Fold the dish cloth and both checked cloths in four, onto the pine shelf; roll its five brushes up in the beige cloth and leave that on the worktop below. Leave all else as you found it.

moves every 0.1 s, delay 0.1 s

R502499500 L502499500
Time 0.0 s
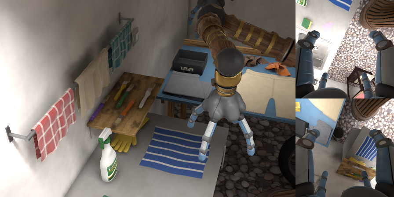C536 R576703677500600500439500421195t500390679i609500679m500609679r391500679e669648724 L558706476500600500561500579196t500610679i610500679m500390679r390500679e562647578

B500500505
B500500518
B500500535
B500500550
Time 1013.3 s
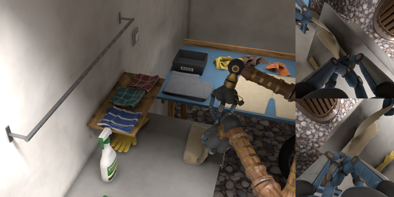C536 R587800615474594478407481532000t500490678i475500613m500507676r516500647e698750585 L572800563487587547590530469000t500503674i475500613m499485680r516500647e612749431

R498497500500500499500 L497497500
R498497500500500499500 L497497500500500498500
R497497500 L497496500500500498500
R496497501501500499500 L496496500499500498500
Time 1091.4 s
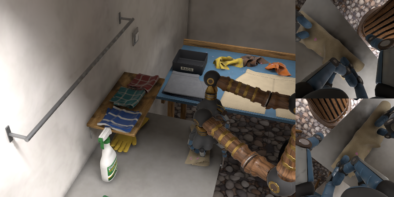C536 R576815610499598479404505527113t500403679i475500613m502535679r507500665e672755584 L566818573512596525596494473110t500597679i474500613m500468679r507500664e620755471

Rm493493500
Rm495496500
Rm498500500
Rm502506500
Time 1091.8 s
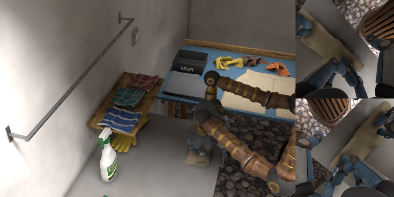C536 R576815610499598479404505526105t500403679i475500613m496527679r507500665e672755584 L566818573512596525596495473110t500597679i474500613m501468679r507500664e620755471

Rm506506500
Rm508506500
Rm509507500
Rm507507500
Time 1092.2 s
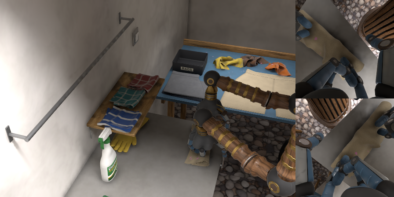C536 R576815610499598479404505527109t500403679i475500613m502531678r507500665e672755584 L566818573512596525596494473110t500597679i474500613m500468679r507500664e620755471

Rm502507501
Rm496504502
Rm490498502
Rm490494501
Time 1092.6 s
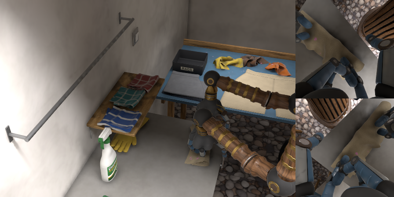C536 R576815610499598479404505526114t500403679i475500613m505536678r507500665e672755584 L566818573512596525596494473110t500597679i474500613m500468679r507500664e620755471

Rm490494501
Rm491494500
Rm495496500
Rm500499500
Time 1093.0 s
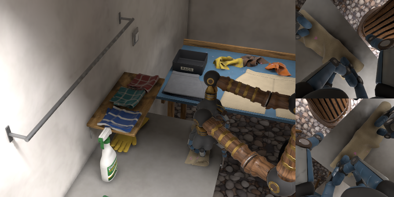C536 R576815609499598479404505526107t500403679i475500613m496529679r507500665e672755584 L566818573512596525596495473110t500597679i474500613m501468679r507500664e620755471

Rm505503501
Rm505505501
Rm504505501
Rm505508501
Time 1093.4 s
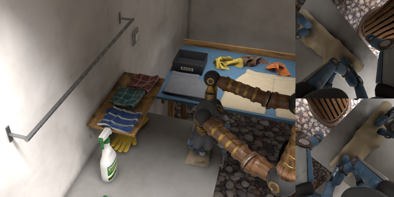C536 R576815610499598479404505527106t500403679i475500613m497528678r507500665e672755584 L566818573512596525596494473110t500597679i474500613m500468679r507500664e620755471

Rm506507500
Rm506508500
Rm504507501
Rm500505502
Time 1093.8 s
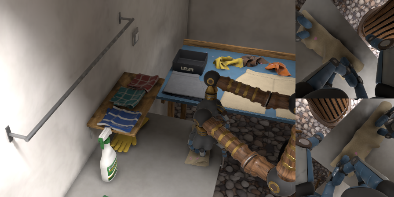C536 R576815610499598479404505527112t500403679i475500613m504535678r507500665e672755584 L566818573512596525596494473110t500597679i474500613m500468679r507500664e620755471

Rm495500502
Rm491494501
Rm490494501
Rm490494500
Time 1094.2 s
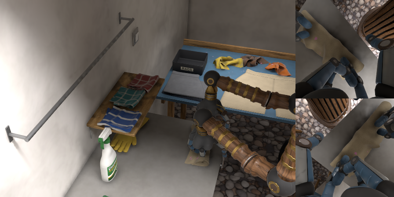C536 R576815609499598479404505526110t500403679i475500613m500533679r507500665e672755584 L566818573512596525596495473110t500597679i474500613m500468679r507500664e620755471

Rm494496500
Rm499500501
Rm504504501
Rm505505501
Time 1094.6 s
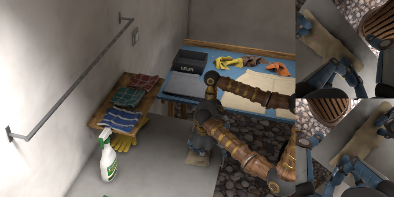C536 R576815610499598479404505526105t500403679i475500613m494527679r507500665e672755584 L566818573512596525596495473110t500597679i474500613m501468679r507500664e620755471

Rm505505501
hold
Rm504506501
Rm505508501
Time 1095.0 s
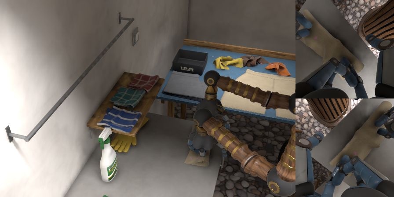C536 R576815610499598479404505527107t500403679i475500613m499529679r507500665e672755584 L566818573512596525596495473110t500597679i474500613m500468679r507500664e620755471

hold
Rm503508501
Rm500506502
Rm497503502
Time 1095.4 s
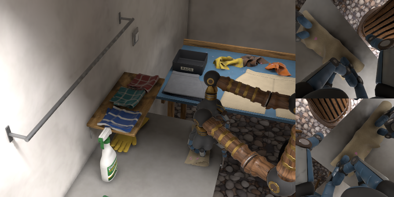C536 R576815610499598479404505527113t500403679i475500613m503535678r507500665e672755584 L566818573512596525596494473110t500597679i474500613m500468679r507500664e620755471

Rm493499502
Rm491494501
Rm490494501
Rm492493500
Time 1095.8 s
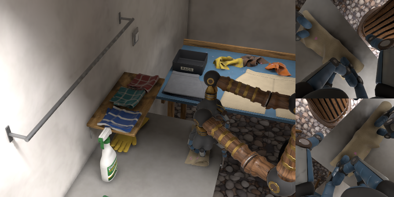C536 R576815609499598479404505526109t500403679i475500613m498532679r507500665e672755584 L566818573512596525596495473110t500597679i474500613m501468679r507500664e620755471

Rm497497499
Rm503502500
Rm505505500
Rm505506501
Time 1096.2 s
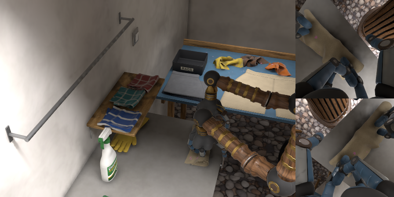C536 R576815610499598479404505526105t500403679i475500613m495527678r507500665e672755584 L566818573512596525596495473110t500597679i474500613m500468679r507500664e620755471

R500500499
R499500499m503504501 L499500500
R498501499m504507502 L498500500
R498501499m504509502 L498500500
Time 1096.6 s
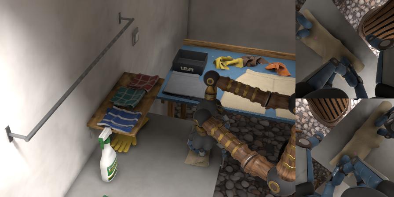C536 R576815610499598479404505527107t500403679i475500613m499530678r507500665e672755584 L566818573512596525596495473110t500597679i474500613m500468679r507500664e620755472

R497500500m504511503 L497501500
R496500500m502512504 L496501500
R496500500m499510504 L496501500
R496501500m496507503 L496500501
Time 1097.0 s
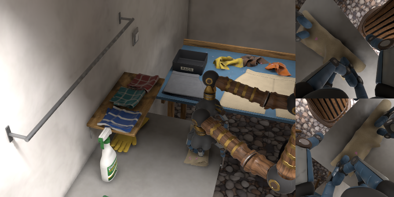C536 R574815610499598479404505527112t500403679i475500613m503534679r507500665e671755584 L564818573513596525596494473108t500597679i474500613m500469678r507500664e620755474

R496501500m493504503 L495500501
R496501500499501499500m491501502 L495500501
R496501501m491499502 L495501501
R496501501m492499501 L495501501
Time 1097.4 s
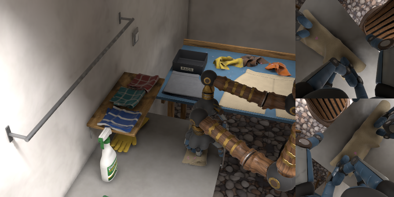C536 R572815610499598478404505527110t500403679i475500613m499532679r507500665e668755584 L562818574513596525596494473108t500597679i474500613m500470678r507500664e621755477

R496501501m495502502 L495500501
R496500501m500506502 L494500501
R495500501m505510502 L494500501
R495501501m510508501 L494500501
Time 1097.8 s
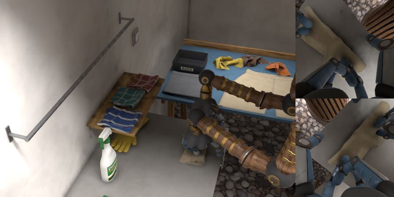C536 R570815611499598478404506527105t500403679i475500613m495528678r507500665e665756584 L560819575513596525596494473108t500597679i474500613m501470678r507500664e621754480

R495501501m510508501 L495501501
R495500500m510509502 L495500501
R496499500m504509503 L495500501
R496499500m497501501 L495500501m500495502
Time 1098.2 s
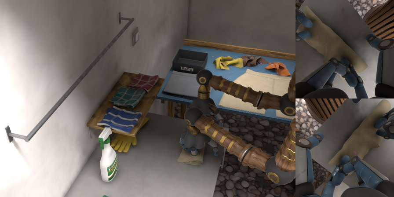C536 R567815612500598478404506527114t500403679i475500613m507536679r507500665e662756583 L557819576513596525596494473108t500597679i474500613m500470678r507500664e621754483

R496500500m493496500 L495500500m500493503
R496500500m494494499 L495500500m500491504
R497499500 L496500500m499491504
R497499500m498498499 L497501500m498491503
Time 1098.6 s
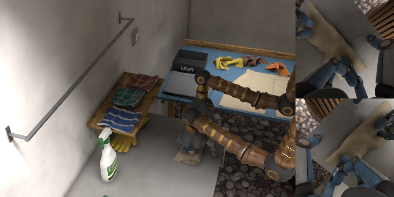C536 R566816612500598478404506527112t500403679i475500613m502534680r507500665e660755583 L554819576513596525596494473109t500597679i474500613m501468679r507500664e621753486

R497500500 L497501500m497492503
R497500500 L496501500m496493502
R498500500 L497501500500501500500m496495501
R498500499 L498501500m496498500
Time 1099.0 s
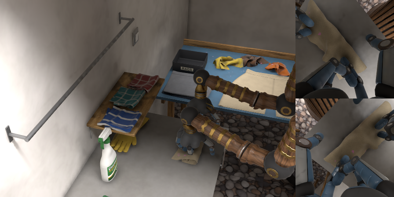C536 R564816613500598478404506527109t500403679i475500613m500532678r507500665e658755583 L552819577512596525596495473113t500597679i474500613m500465680r507500664e621753489

R499500499 L499501499500500500500m498500499
Lm500502499
Lm502503500
Lm504504501
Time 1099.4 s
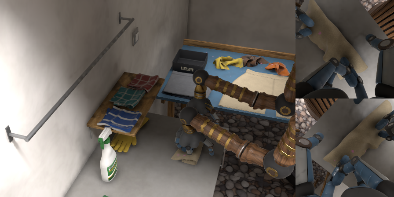C536 R563816613500598478404506527110t500403679i475500613m500532678r507500665e657755583 L552819577512596525596495473111t500597679i474500613m498467678r507500664e621753489

Lm504503501
Lm504501501
Lm502499501
Lm499496501
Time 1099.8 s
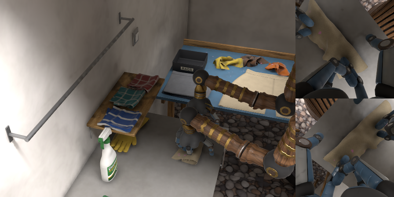C536 R563816613500598478404506527110t500403679i475500613m500532679r507500665e658755583 L552819577512596525596495473107t500597679i474500613m503471679r507500664e621753489

Lm496493501
Lm494493500
Lm492494499
Lm495496499
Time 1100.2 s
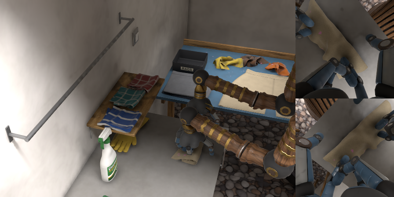C536 R563816613500598478404506527110t500403679i475500613m500532679r507500665e658755583 L552819577512596525596495473112t500597679i474500613m499466679r507500664e621753489

Lm501501500
Lm504503501
Lm504504501
hold
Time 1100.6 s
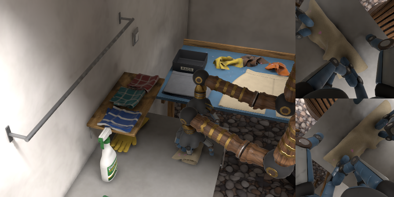C536 R563816613500598478404506527110t500403679i475500613m500532679r507500665e658755583 L552819577512596525596495473113t500597679i474500613m498465679r507500664e621753489

hold
hold
hold
R500496499 L500496499
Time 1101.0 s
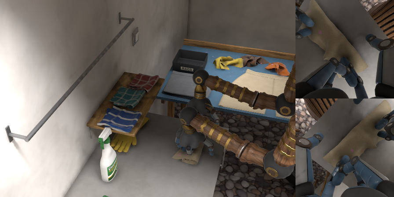C536 R563816613500598478404506527110t500403679i475500613m500532679r507500665e658755583 L552819577512596525596495473111t500597679i474500613m499467679r507500664e621753489

R500493499 L500492499
R499492499 L500491499
R499492499 L500491499
R500493499 L500490499
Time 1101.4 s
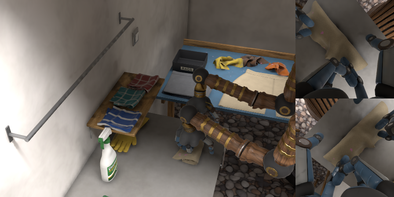C536 R563814613500598478404506527110t500403679i475500613m500532679r507500665e657755583 L552817577512596525596495473110t500597679i474500613m499467679r507500664e621753490

R502493499499501500500 L501491499501500500500
R506493496 L506492498502501499500
R509494494499501501500 L510492497503501499500
R513495492498502501500 L513494496503501499500
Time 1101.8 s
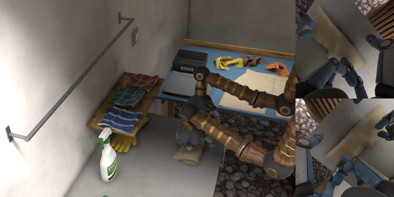C536 R564811612499597477404506528110t500403679i475500613m500532679r507500665e658755583 L553812577513595527596495472110t500597679i474500613m499467679r507500664e621753489

R516496491498502501500 L516495496503502499500
R515498492498501501500 L516497496503502499500
R514500492498501501500 L516499496503501499500
R514501493 L515502496503501498500
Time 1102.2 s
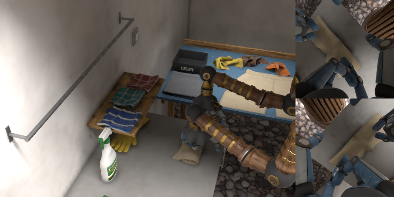C536 R570809609497597475405505530110t500403679i475500613m500532679r507500665e666756583 L559811576515594531595495470110t500597679i474500613m499467679r506500664e620754480

R514501493499501500500 L514502496
R511501494498501500500 L511503496502501499500
R508502495 L509503497502501499500
R506504497499501500500 L506505497
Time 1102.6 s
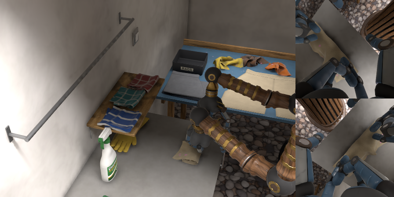C536 R575810606496596473405505532110t500403679i475500613m500532679r507500665e672755584 L565812575516593533595495468110t500597679i474500613m499467679r506500664e619755472

R504506498 L504506498
R502507499 L502507498501500500500
R501506499 L501507499
R501503499
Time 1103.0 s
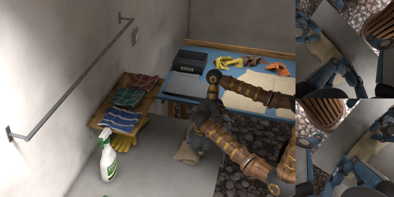C536 R577813606496596472406506533110t500403679i475500613m500532679r507500665e675755584 L566815575517593534595495468110t500597679i474500613m500468679r506500664e619755469

L501501499
Lm500499500
hold
hold
hold
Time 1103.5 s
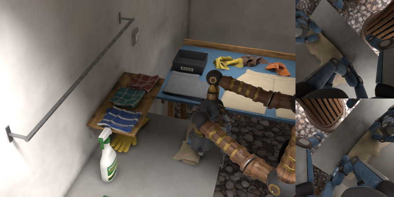C536 R577814606496596472406506533110t500403679i475500613m500532679r507500665e675755584 L566816575517592534595495468109t500597679i474500613m500469678r506500664e619755469

hold
hold
hold
R501500499 L501500499
hold
hold
hold
hold
L501501499
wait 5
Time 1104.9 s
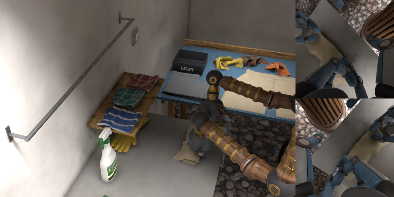C536 R577814606496596472406506533110t500403679i475500613m500532679r507500665e675755584 L566816575517592534595495468109t500597679i474500613m501469678r506500664e619755469

hold
hold
hold
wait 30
R500490499 L500490499
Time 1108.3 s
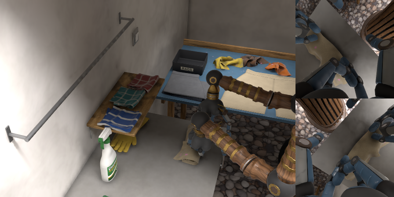C536 R577814606496596472406506533110t500403679i475500613m500532679r507500665e675755584 L566816575517592534595495468109t500597679i474500613m501469678r506500664e619755469

R499482499 L499482500500501500500
R498485500 L498484500500503501500
R497491502500500501500 L496490501500506503500
R495494504 L494493503500509504500
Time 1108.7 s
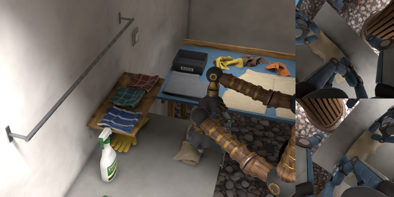C536 R576809606496596472406505533110t500403679i475500613m500532679r507500665e674755584 L566811575517592534594495467110t500597679i474500613m500468679r506500664e619755470

R494495506 L493493505500510505500
R493496508501500500500 L491494506499511506500
R492496510501500501500 L489494508500512506500
R491496512 L488494509500512506500
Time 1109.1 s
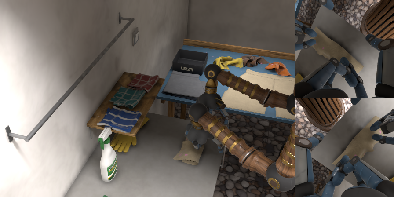C536 R573807609495596473406504533110t500403679i475500613m500532679r507500665e670755584 L562808577515594531588502452110t500597679i474500613m500468679r506500664e620755478

R491497513500500501500 L488496509500513506500
R491498512501499501500 L488497509500514507500
R491498511 L489498509500514507500
R491498510501500501500 L490498508500513507500
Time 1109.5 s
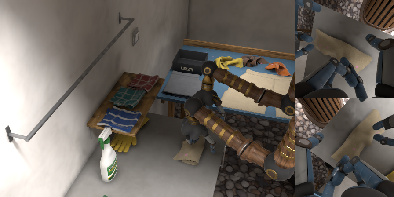C536 R569806615494596473405503532110t500403679i475500613m500532679r507500665e663756584 L556807582513595529575510435110t500597679i474500613m500468679r506500664e620753488

R491499510 L491499507500513507500
R492499509 L491499507500513507500
R493500509501500501500 L492500507500513507500
R492500508 L492500507500513507500
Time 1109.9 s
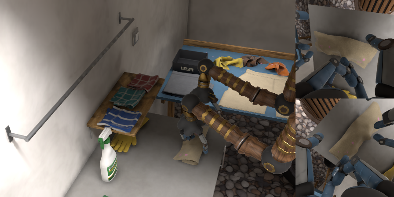C536 R565806620493596473405502532110t500403679i475500613m500532679r507500665e657755584 L552806585510596527561516422110t500597679i474500613m500468679r506500664e619751495

R493500507 L493500507500512506500e500496513
R494499507 L494501505500511506500
R494500506501500501500 L495501505500510506500
R495501505 L495501504500509505500
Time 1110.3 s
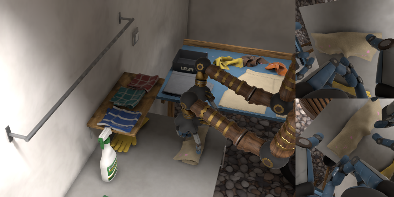C536 R561806625492596473405501532110t500403679i475500613m500532679r507500665e652755584 L548807589505597525540521411110t500597679i474500613m500468679r506500664e619750499

R496500505 L496501504500508504500
R496500504 L496501503500507504500
R497500503 L497500503501506503500
hold
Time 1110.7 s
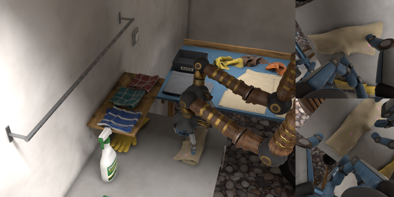C536 R559807627491596474405500532110t500403679i475500613m500532679r507500665e649754585 L545808591502597524527523406110t500597679i474500613m500468679r506500664e618749501

R500499499
hold
hold
hold
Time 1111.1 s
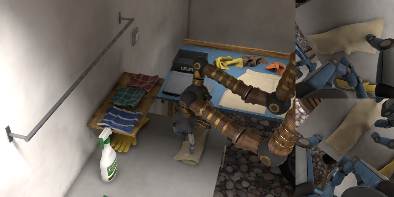C536 R558807628491596474405500532110t500403679i475500613m500532679r507500665e648754585 L545808592502597525524524406110t500597679i474500613m500468679r506500664e618749501

Lt500486501m500502501r506500494
Lt500474503r508500492
Lt500474502m500502500r508500492
Lt500478501r506500493
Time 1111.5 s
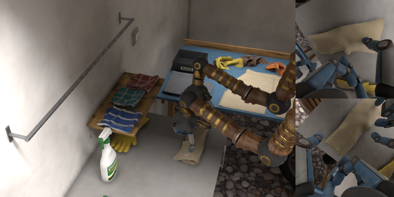C536 R558807628491596474405500532110t500403679i475500613m500532679r507500665e648754585 L545808592502597525524524406097t500585681i474500613m500469679r510500661e618749501

Lt500480500r505500493
Lt500482500
Lt500483499r505500493
Lt500484499r504500494
